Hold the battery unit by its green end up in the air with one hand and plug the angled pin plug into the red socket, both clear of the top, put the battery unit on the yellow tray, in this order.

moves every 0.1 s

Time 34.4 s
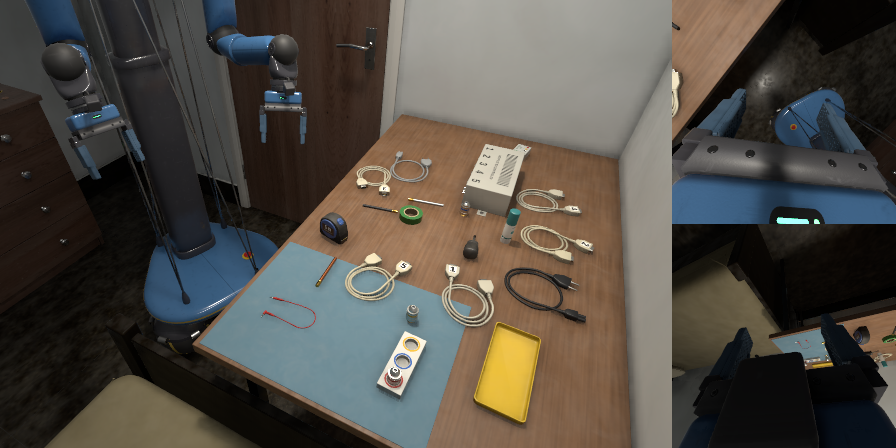C539 R379621448529592473562503579094e325581532 L466632500496593465400493494094e416587581

hold
B501501498
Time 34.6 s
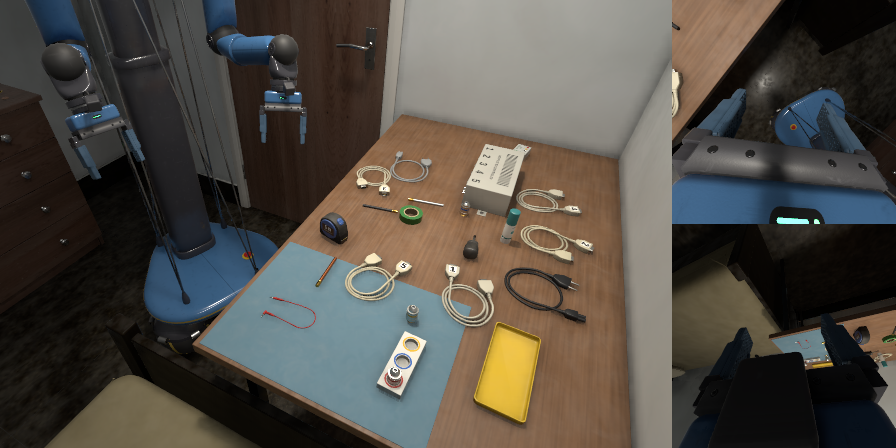C539 R379621448529592473562503579094e325581532 L466632500496593465400493494094e416587581

B505504494
B511509488
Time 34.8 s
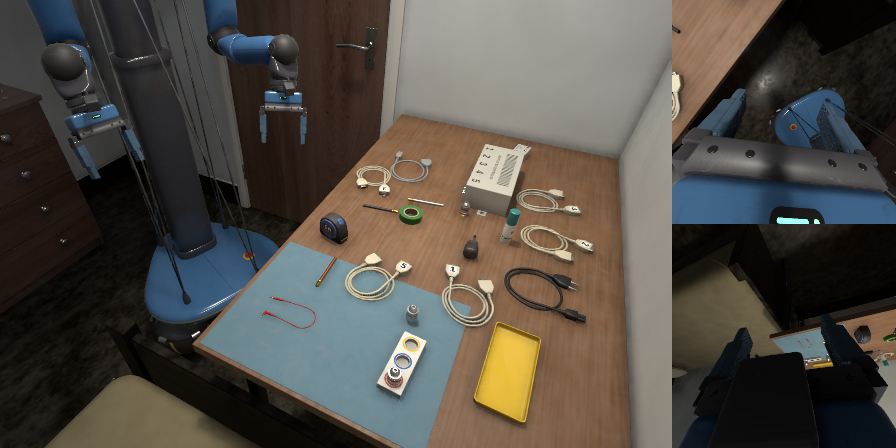C539 R379621447529592473563503578094e325581532 L466632499495593465400493495094e417587580

B517513481
B522516475
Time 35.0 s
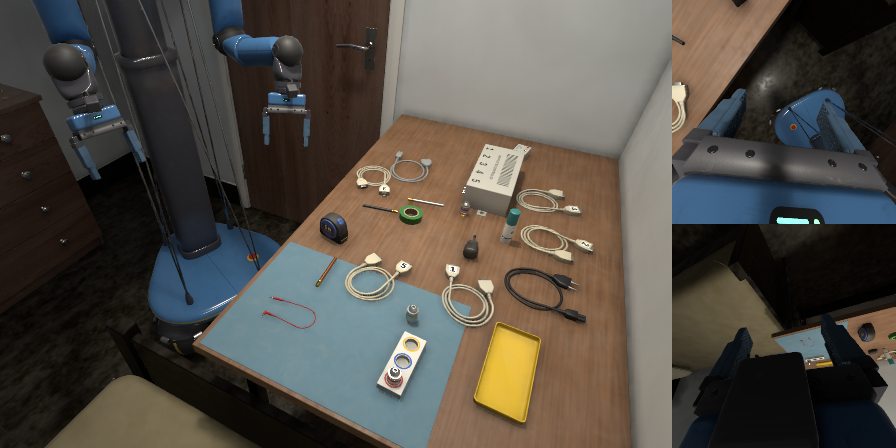C539 R381621446528592472565503576094e329581533 L470632495494593465400493498094e422587578

B527519470
B531523465
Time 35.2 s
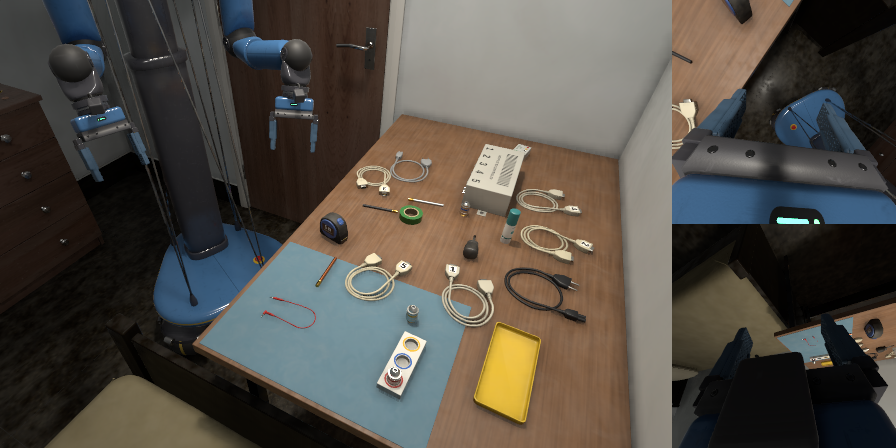C539 R383621443526592471569503573094e335581533 L475632488492593465400493503094e430587574

B534525461
B537527457
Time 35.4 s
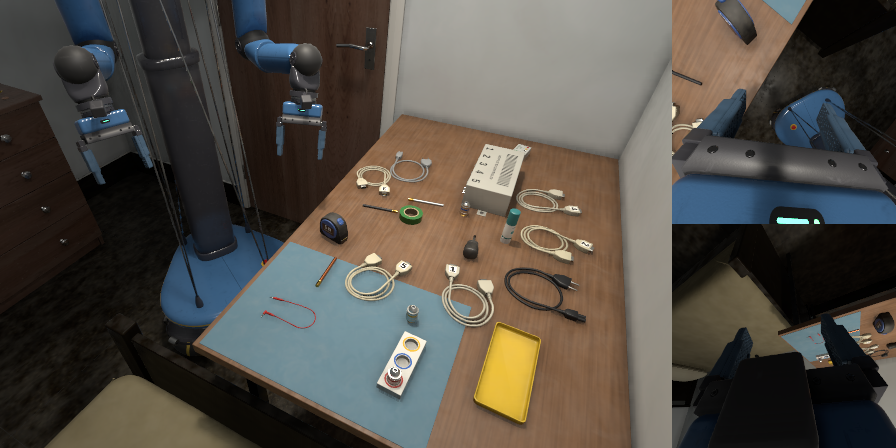C539 R386621441525592469573503568094e343581533 L480632479490593466401493509094e440587568

B540529454
B543531452
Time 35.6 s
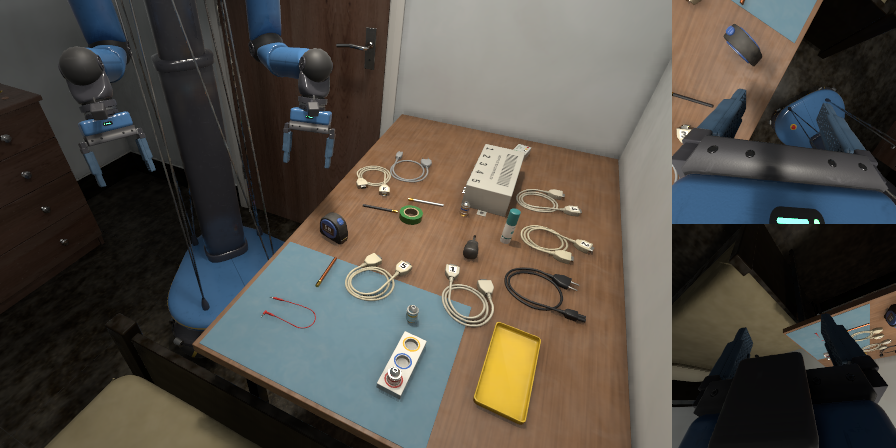C539 R388621437522592467578503563094e352581532 L485632469488593466402493516094e452587560

B544531451
B544531450
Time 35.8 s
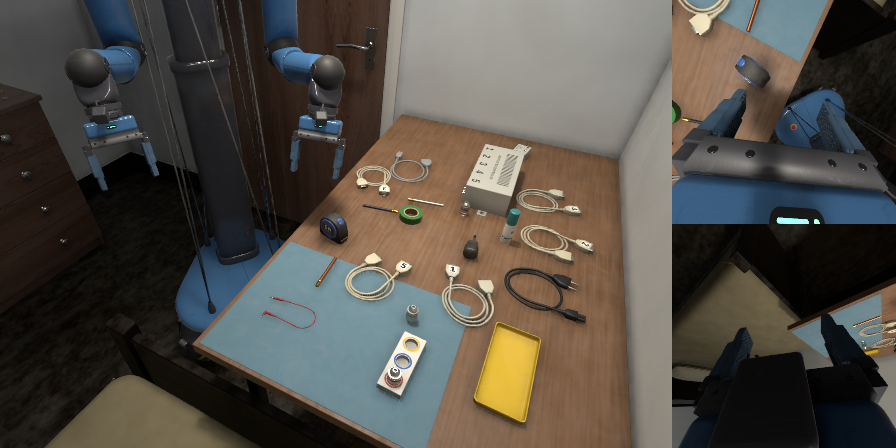C539 R392621433520592466582504557094e362581531 L490632457485593468403493524094e464587551

B543531451
B543531452
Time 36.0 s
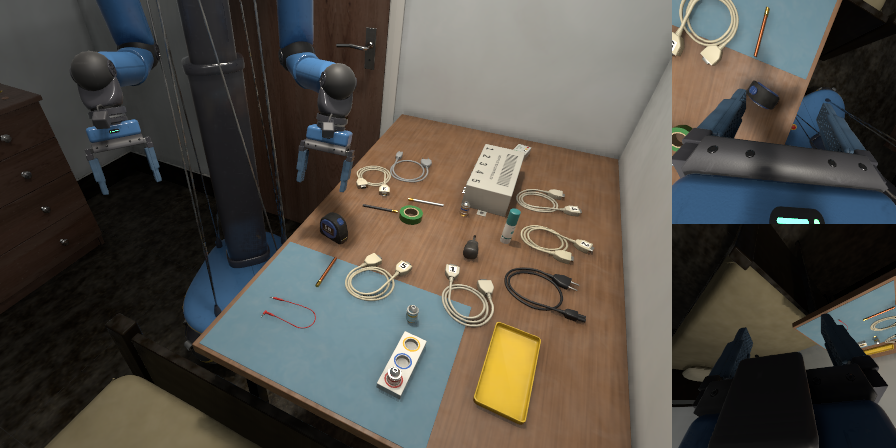C539 R393621430517592465585504552094e372581528 L493632448483593469405493529094e475587541

B541529454
B538527457
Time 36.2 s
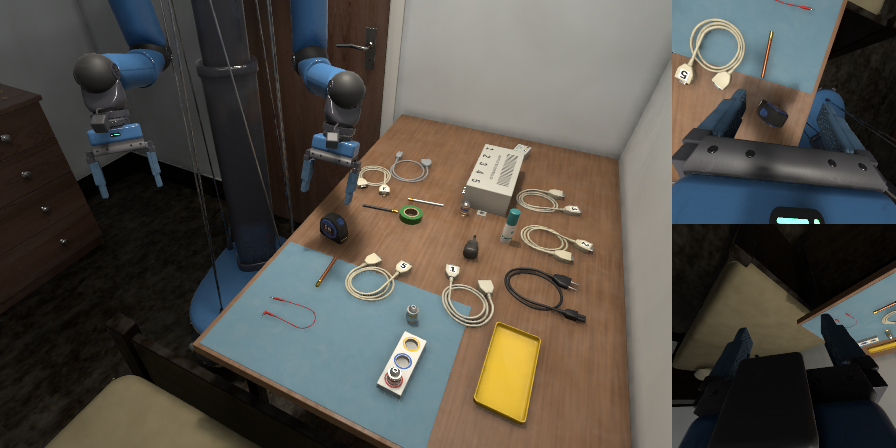C539 R395621425515592464589504546094e381581525 L496632437481593470407493536094e484587531

B534525460
B531523464
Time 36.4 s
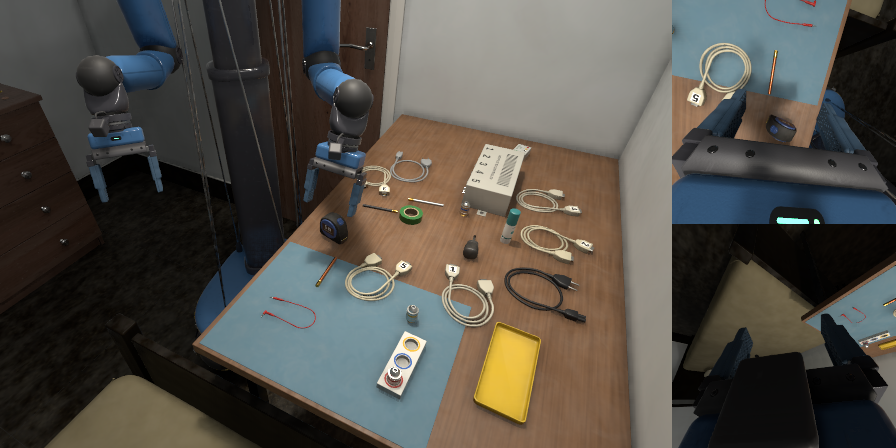C539 R397621421512592463592504539094e389581522 L498633424479593471410493543094e492587521

B527520469
B522517475
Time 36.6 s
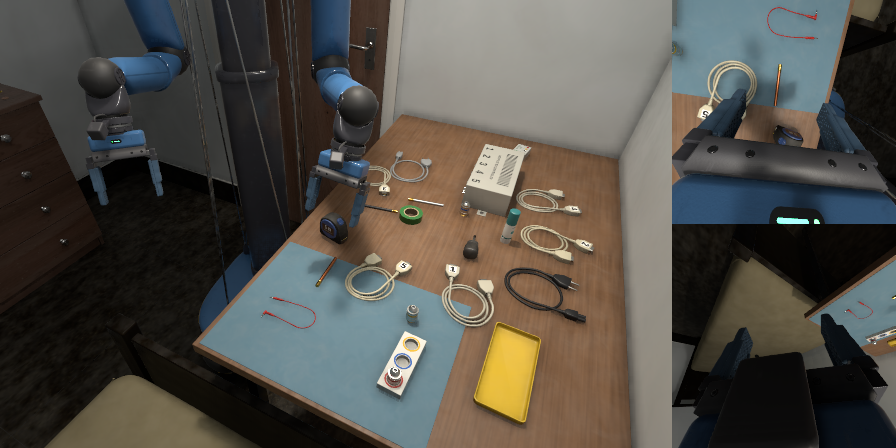C539 R398621418510592462594504534094e395581520 L499632417477593472412493547094e498587513

B516513481
B511509487
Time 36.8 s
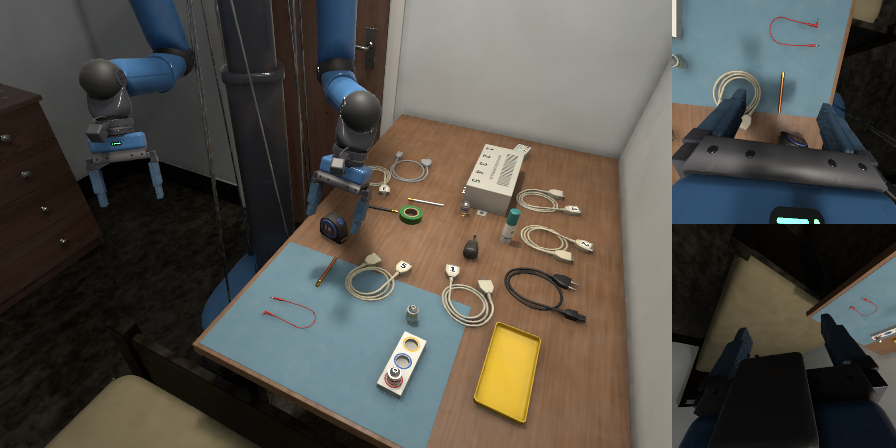C539 R398621416509592462595504532094e398581518 L500633413477593473413493549094e501587509

B506504493
hold
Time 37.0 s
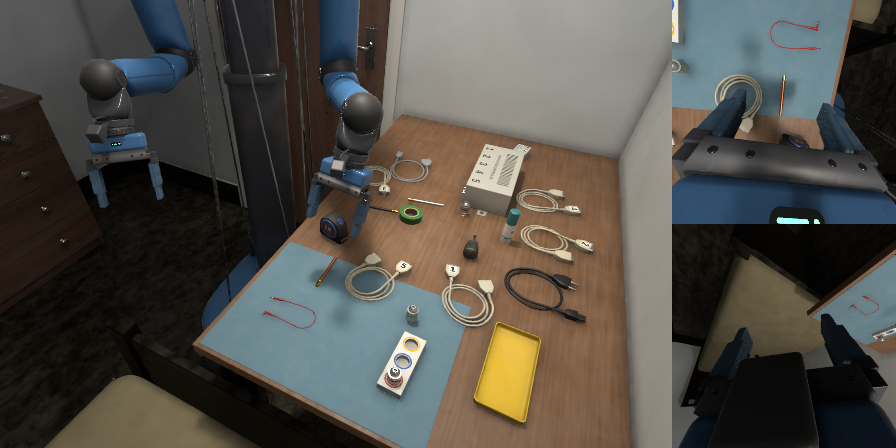C539 R398621416509592462595504531094e400581517 L500633412477593473414493550094e503587507

hold
hold
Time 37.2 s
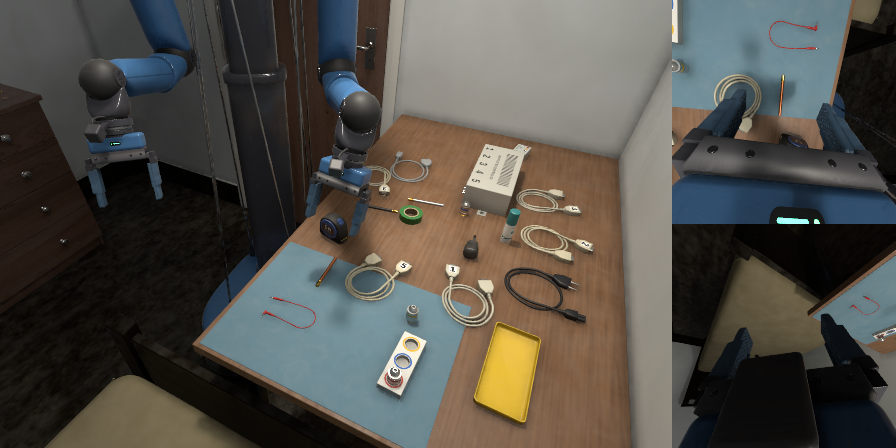C539 R398621416509592462595503531094e400581517 L499632412477593473414493550094e503587507

hold
hold
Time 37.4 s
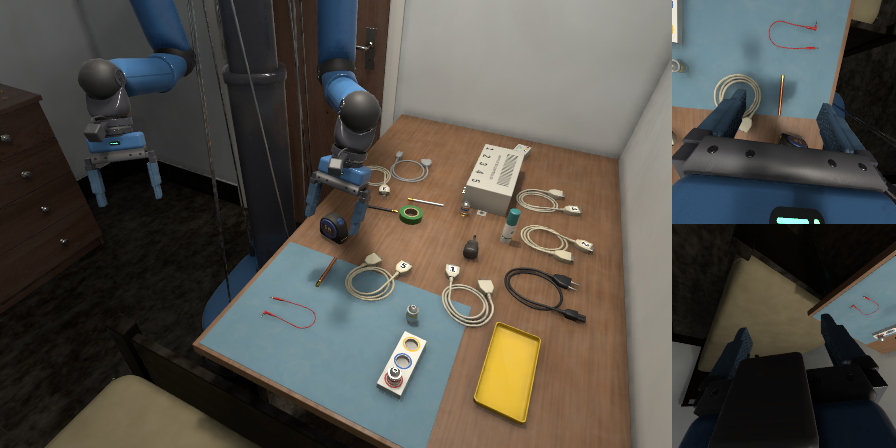C539 R398621417509592462595503531094e400581517 L499632412477593473414493550094e502587507

R502501497500496501460 L508501496499503498474
R503502496500492503460 L517501493497508495500
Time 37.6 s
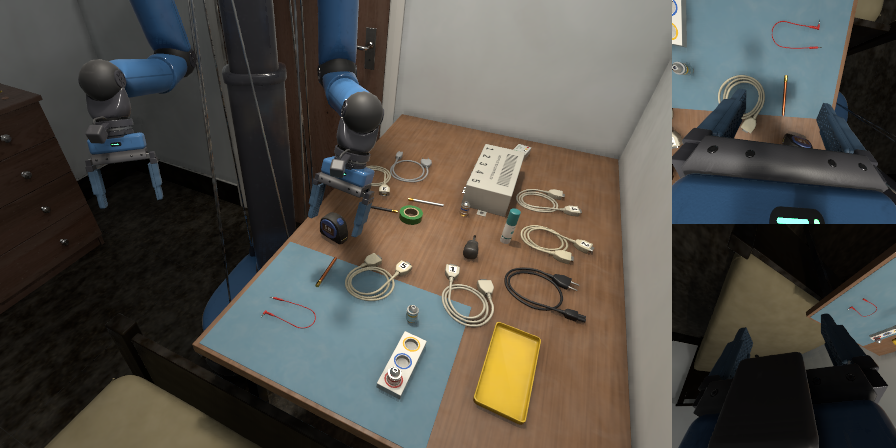C539 R399621416510592462593505535094e400581517 L502633411478594473415496553094e503587506

R505504493500486505460 L530502489496513491500
R507506490500481507500 L541502486495518488500
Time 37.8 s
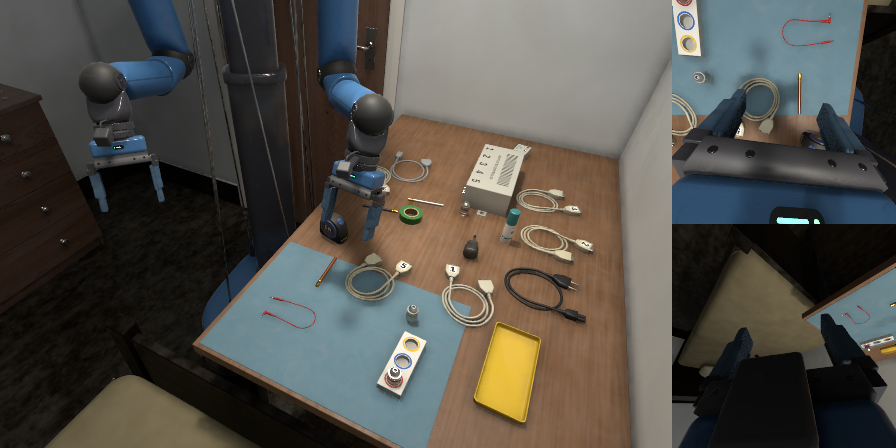C539 R400622414510592463588509546086e399582515 L509633408482594472422504563088e503587503

R509507488501478508500 L549502486495521487500
R510506487501477508460 L553502489496522486500
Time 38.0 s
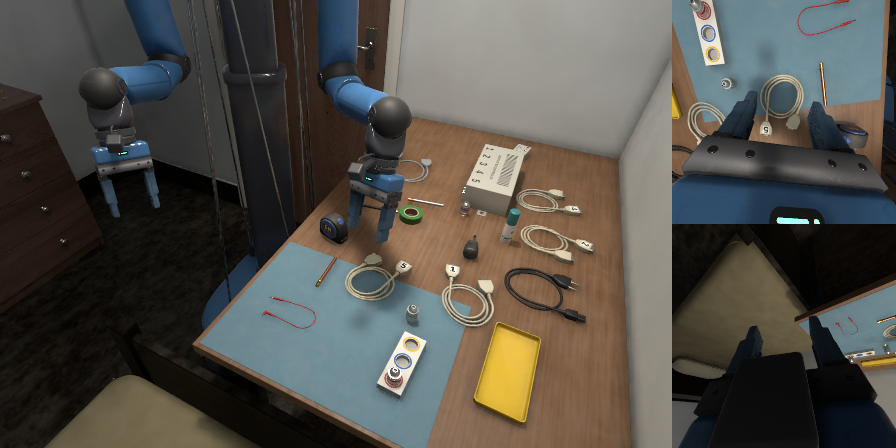C539 R402624411510593466578514561057e397583511 L520633405486595471434513574068e503587499

R511505487500476507460 L554502492497522485500
R511505488500476507462 L553501495498521485500
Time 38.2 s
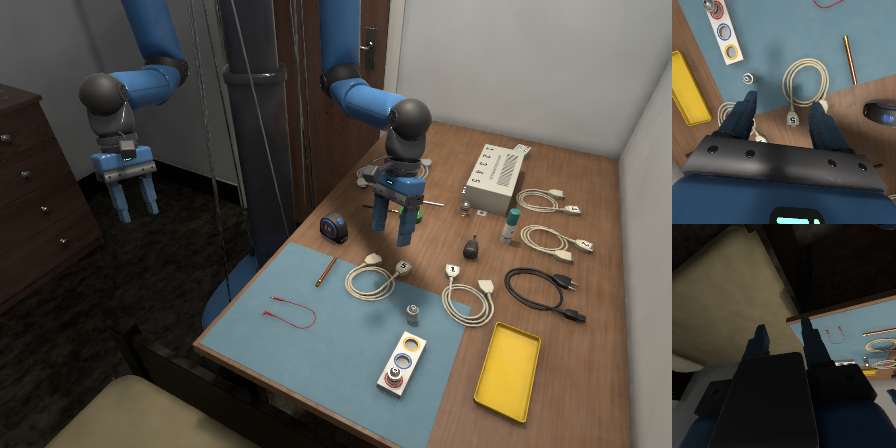C539 R404625408512594468565517574037e397584507 L532634403491595470450521584068e505587495

R511504489500476507500 L554499499499521485500
R511504489500476507500 L554499502500521486500
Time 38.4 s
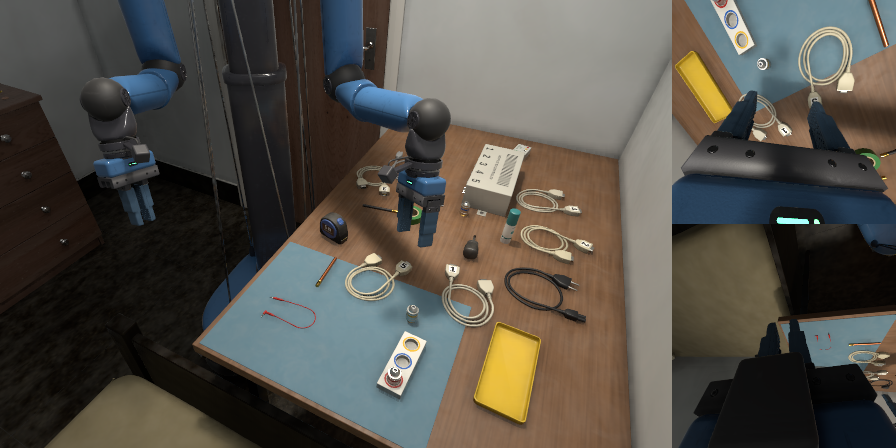C539 R407626406512595470549521585016e396585503 L544634403497595471466527590068e507587491

R511504489500476507500 L553499505501521486500
R512503488500476507500 L553498508502521487500
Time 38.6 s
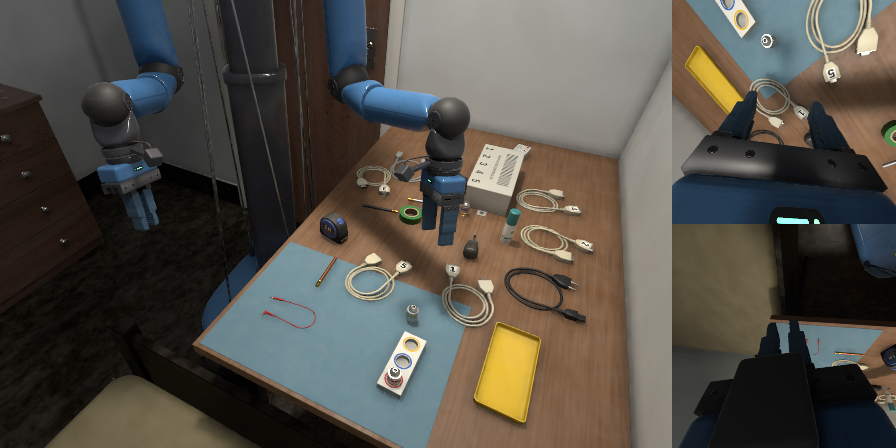C539 R409627403512595472531523592016e396586499 L555634405502596471484529595068e510586488

R513502488500476507500 L552498511503520487500
R514502489500476506500 L552498514504520487500
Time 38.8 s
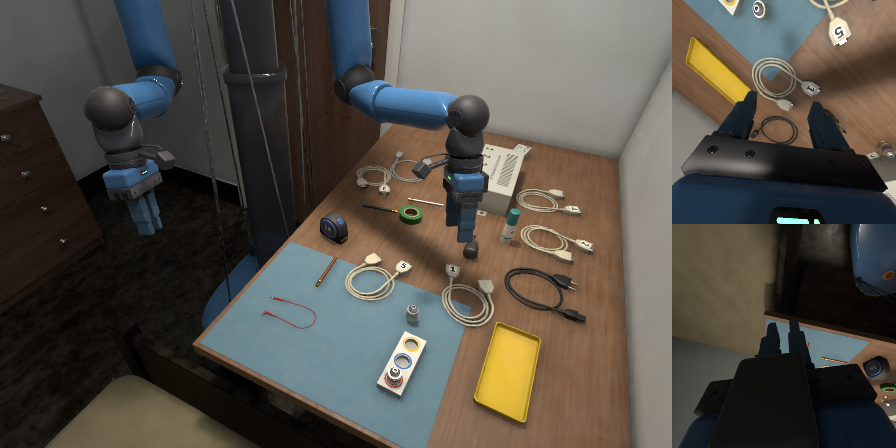C539 R412628401512596475512524596016e396587494 L567633407506596473502527596068e513586485

R514502489499476506500 L551497517505520488500
R514501489499476506500 L550496519505520489500
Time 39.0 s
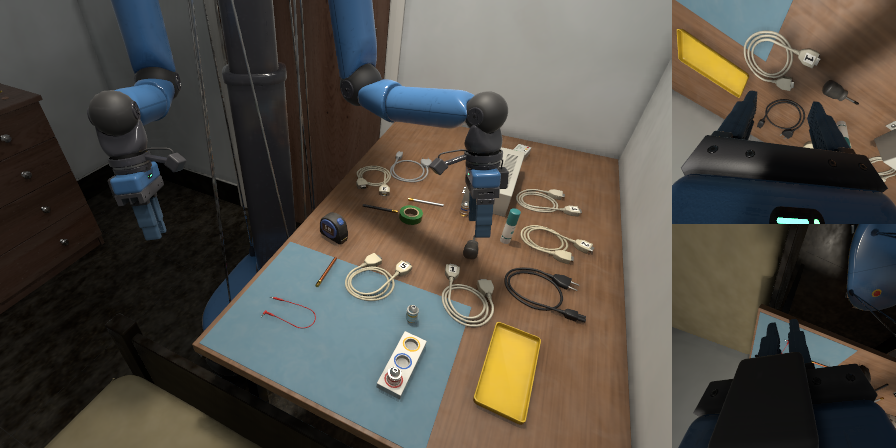C539 R415628398512596476493525597016e396587490 L578633411511596475519523596068e516585483

R515500490500476506500 L548496522506520490500
R515500490500476505500 L547496524507520490500
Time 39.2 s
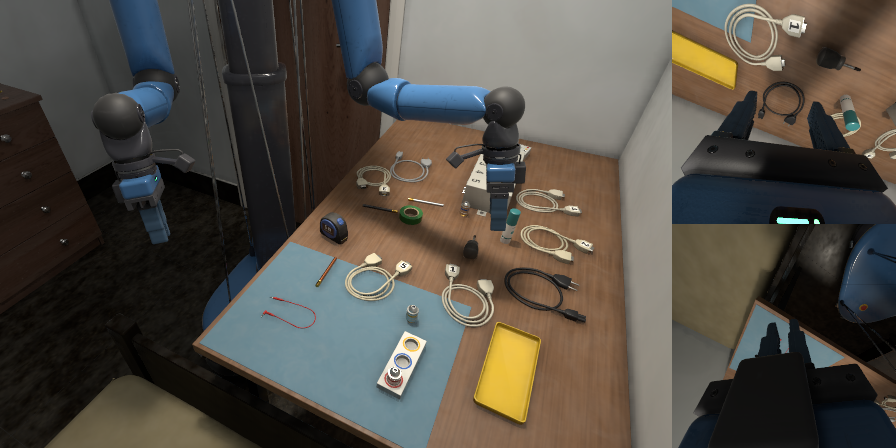C539 R418628396512597479474524594016e396587486 L589632416514596478535517592068e520584482

R515500490500475505500 L546495527508519490500
R515500491500475505500 L544495529508519491500
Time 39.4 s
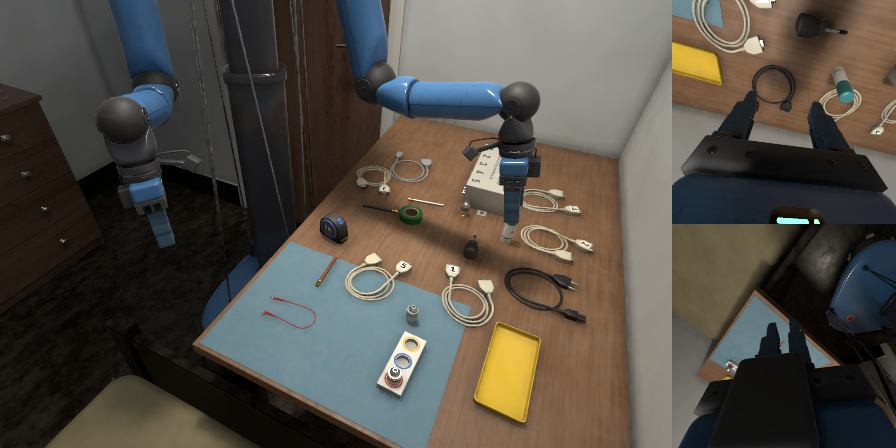C539 R422628393512597481456522587016e397587482 L599631422518596481549508587068e524583481

R516499491500476505500 L542494531508519492500
R517498491500476505500 L541494533509519493500
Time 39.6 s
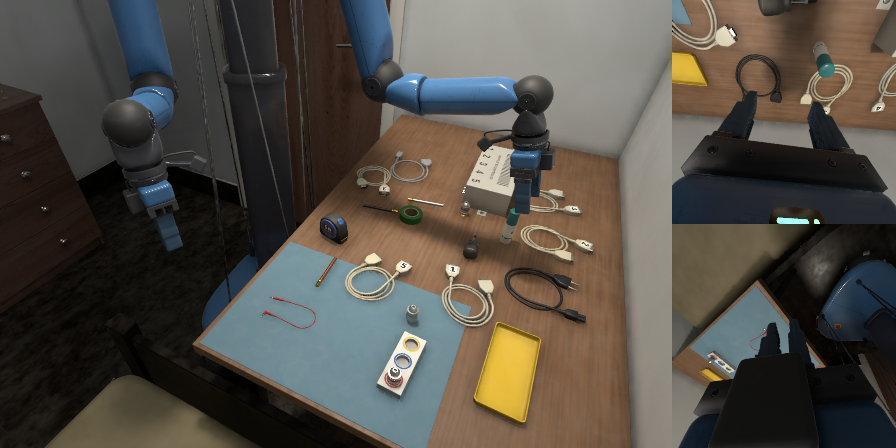C539 R425628391511598483440520577016e398587478 L609630428521596484561500579068e528582481

R517497492500476505500 L539494535509518494500
R518497492500476504500 L538494537509518494500
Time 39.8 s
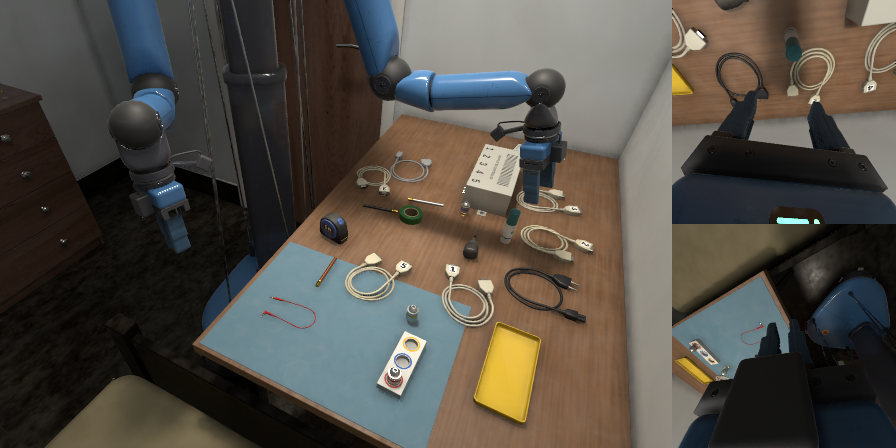C539 R428628390511598485429518568016e400586474 L615629434522597486569494572068e533581481

R518497492500475504500 L536493539510518495500
R518496493500475504500 L533493540510518496500
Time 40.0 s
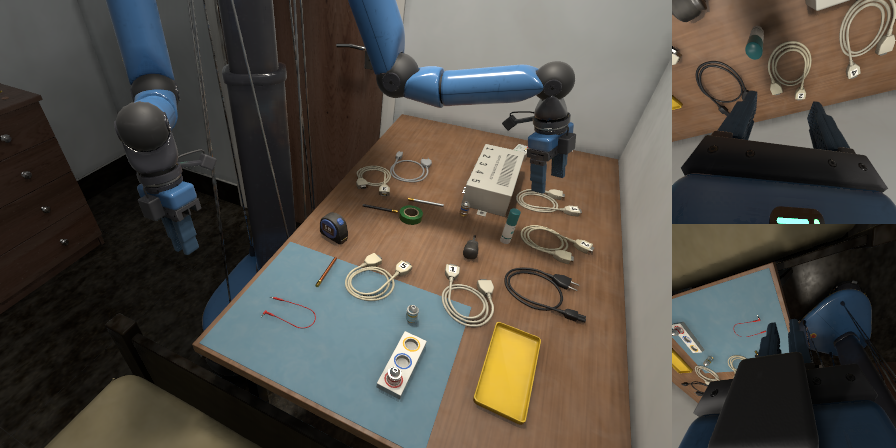C539 R433627388510599487414515549016e402586470 L625627445525597491580485558068e537579482

R518496493500476504500 L531493542510518496500
R518495494500476504500 L530492544511518497500
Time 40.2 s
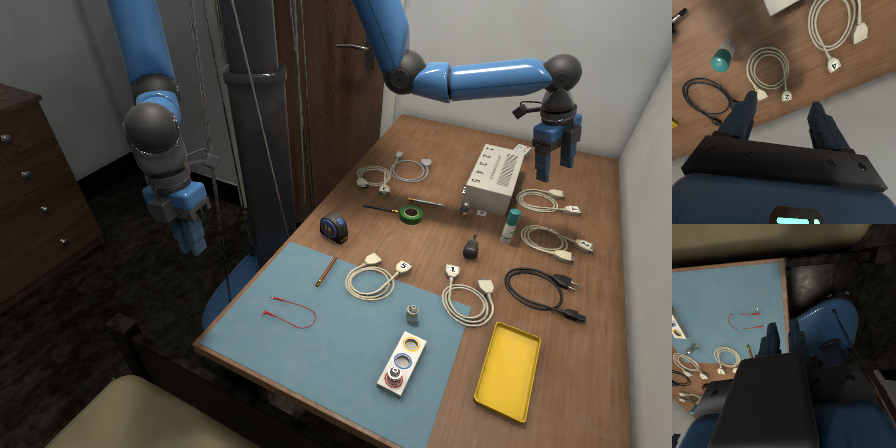C539 R437626386509599489406512532016e404585466 L632626454526596495587479545068e541578483

R519494494500475504500 L528491545511517498500
R519495495500475503500 L525492546510517498500
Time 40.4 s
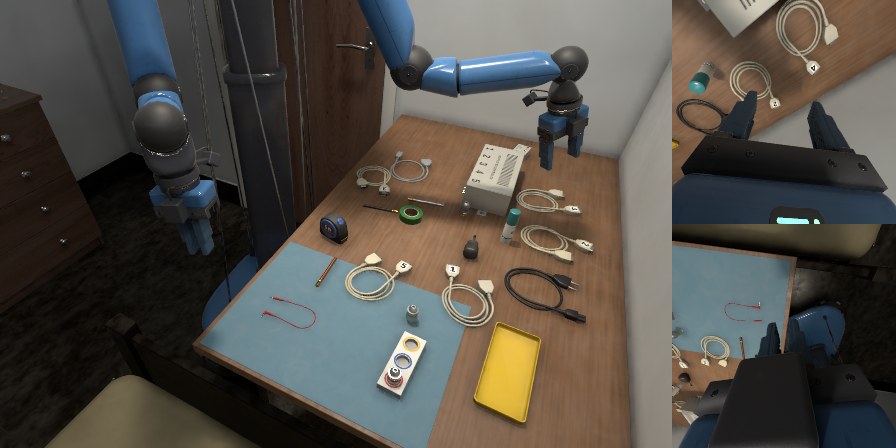C539 R442625385508599491401509513016e406584463 L638624464527596499592475531068e545576485

R519494495500475503500 L523492547510517499500
R520493496500476503500 L522491548511517500500
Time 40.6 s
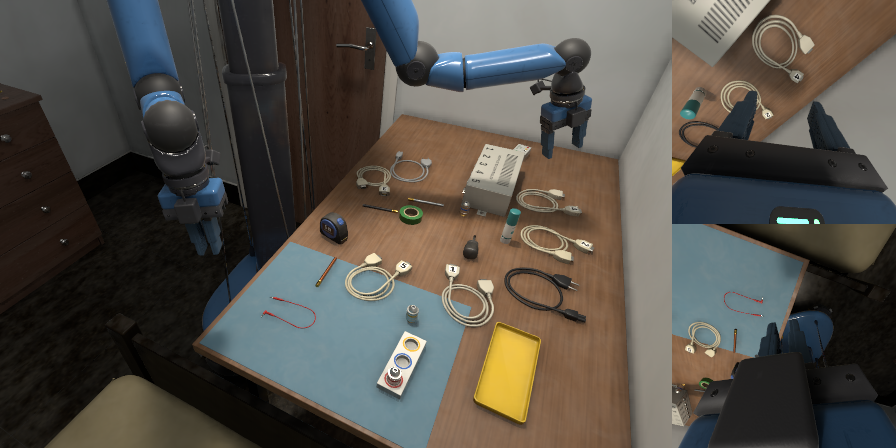C539 R446624384507599492400507494016e408583460 L644622475528596502595472517068e548575488

R520493497500476503500 L519491549511517500500
R520493497501475503500 L517491549510517501500
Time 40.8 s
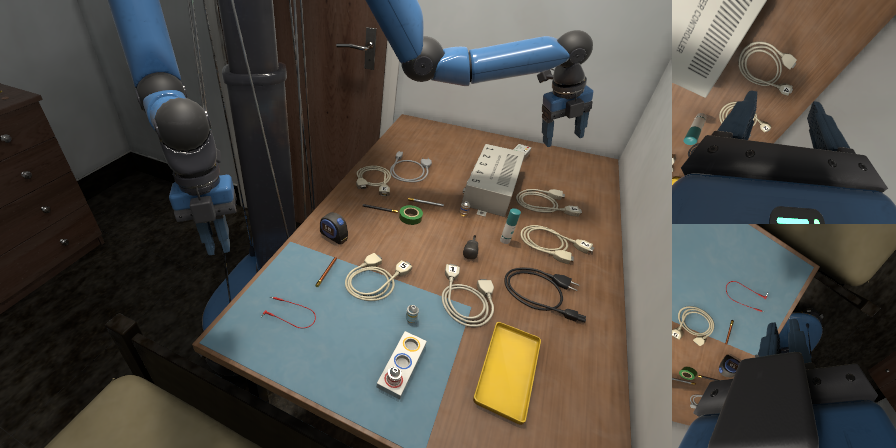C539 R450622383506600494403504476016e411582457 L648620485528596506596472502068e552573490

R521492497501475503500 L515491550510516502500
R521491498500475503500 L513490551511516502500
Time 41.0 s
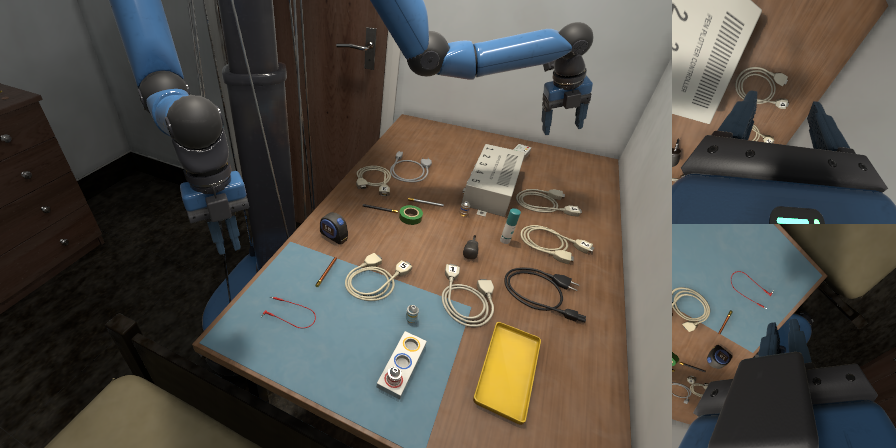C539 R455621382505600496410502457016e414580454 L651618497527596510596474488068e555571494

R520491499501475503500 L510490551511516503500
R520491499501476502500 L508490551510516504500
